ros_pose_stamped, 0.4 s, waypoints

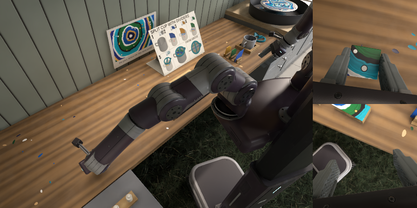R 403 -290 148, 26 42 -87, 84 -54 -1, 94. L 97 748 107, 51 23 -83, 40 -92 -1, 50. Base. Camera -334 609 844, 64 -20 -74, -31 -95 -1
right_pose: {position: {x: 0.4028, y: -0.2903, z: 0.1484}, orientation: {x: -0.849, y: -0.461, z: -0.225, w: 0.128}}
right_gripper: {position: 0.0940}
left_pose: {position: {x: 0.0970, y: 0.7480, z: 0.1067}, orientation: {x: -0.935, y: -0.194, z: -0.288, w: 0.064}}
left_gripper: {position: 0.0497}
base: {forward: 0.0000, left: 0.0000, turn_left: 0.000}

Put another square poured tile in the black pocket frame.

right_pose: {position: {x: 0.4031, y: -0.2914, z: 0.1478}, orientation: {x: -0.849, y: -0.461, z: -0.225, w: 0.129}}
left_pose: {position: {x: 0.0975, y: 0.7465, z: 0.1072}, orientation: {x: -0.936, y: -0.194, z: -0.288, w: 0.065}}
left_gripper: {position: 0.0397}
base: {forward: 0.0278, left: -0.0798, turn_left: -0.002}
